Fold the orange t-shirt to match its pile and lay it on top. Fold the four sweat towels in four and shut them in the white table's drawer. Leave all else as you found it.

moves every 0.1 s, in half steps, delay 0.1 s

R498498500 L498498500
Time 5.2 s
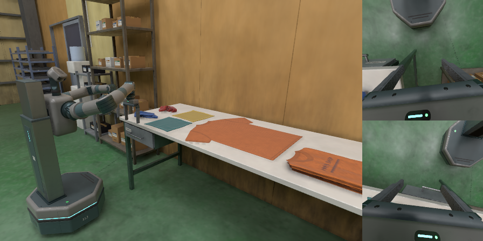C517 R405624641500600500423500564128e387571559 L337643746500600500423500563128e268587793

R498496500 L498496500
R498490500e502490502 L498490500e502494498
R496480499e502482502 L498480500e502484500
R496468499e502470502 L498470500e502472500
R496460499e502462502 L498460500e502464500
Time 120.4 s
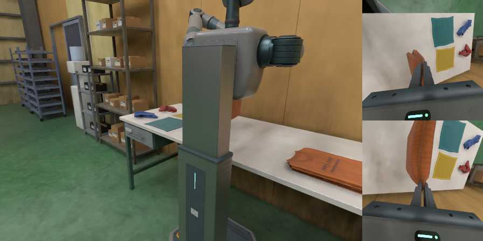C517 R614541662474593527435463566007e651495562 L573541621474593526435463567006e525442642

B498495500
B495488500
B492480500
B490473500
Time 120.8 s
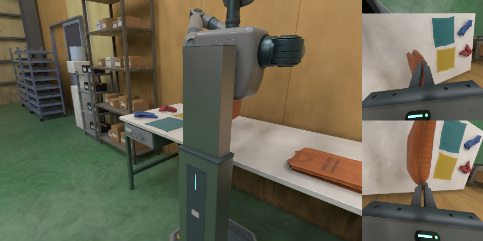C517 R615541660474593526435463567007e652495560 L574542619474593526435464567006e526442640

B487466500
B484459500
B482453500
B480449501
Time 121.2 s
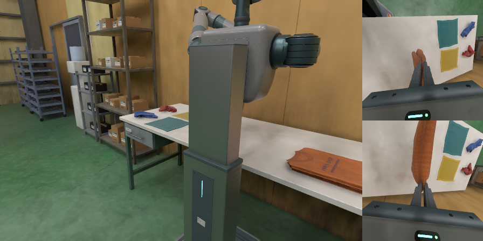C517 R623541644474593527435463566007e658495546 L581541603474593526435463567006e532442626

B478444501
B476440500
B475436500
B474434500
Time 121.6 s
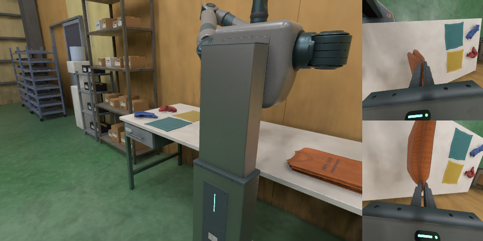C517 R634541617474593527435463566007e670495517 L593541576474593526435463567006e545442597

B474432500
B473431500
B473431501
B474433501
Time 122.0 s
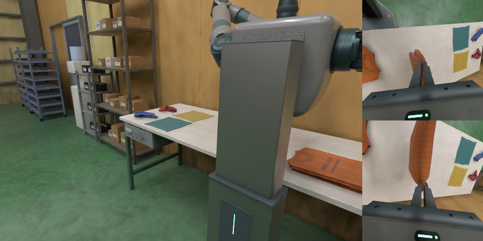C517 R645541592474593527435463566007e680495495 L604541551474593526435463567006e554442575

B475435500
B476438500
B477441500
B478445500
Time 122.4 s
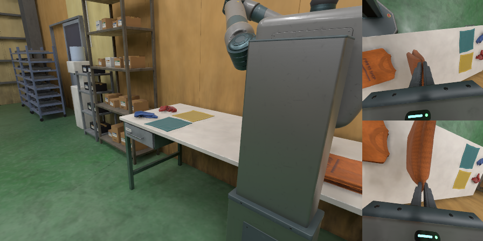C517 R656540565474593527435462566007e691495468 L615541524474593526435463566006e565442548

B480450500
B483456500
B485462500
B488468500
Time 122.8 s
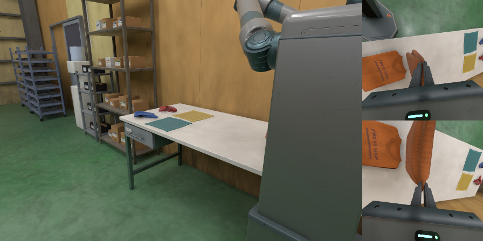C517 R665540544474593527435462566007e700495447 L624541503474593526435463566006e575442527

B490475501
B493483500
B496491500
hold
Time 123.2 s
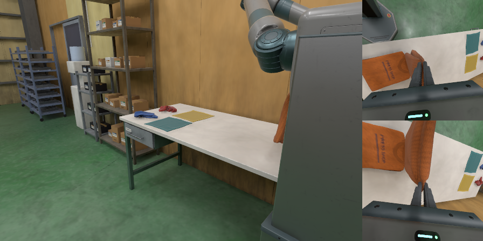C517 R670540535474593527435462566007e705495436 L629541494474593526435463566006e579442516

hold
hold
hold
hold
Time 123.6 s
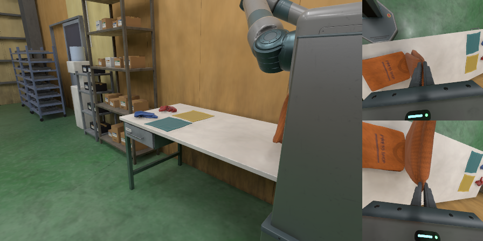C517 R669541536474593526435463566007e705495436 L628541495474593526435463566006e580442515

hold
hold
hold
hold
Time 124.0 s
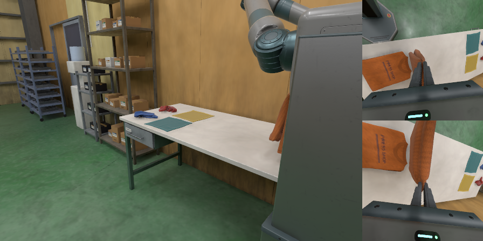C517 R670540535474593527435462566007e706495435 L628541494474593526435463566006e580442515

hold
hold
hold
hold
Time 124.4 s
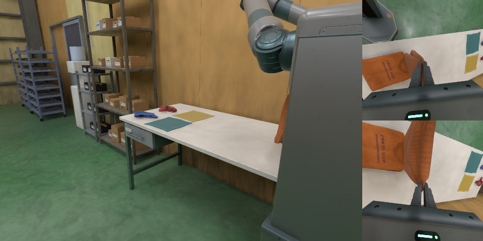C517 R669541535474593527435463566007e706495436 L628541495474593526435463566006e580442515

hold
R499498496
hold
hold
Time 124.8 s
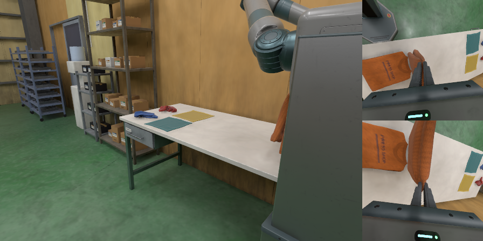C517 R669541535474593527435463566007e706495436 L628541494474593526435463566006e580442515

hold
hold
hold
hold
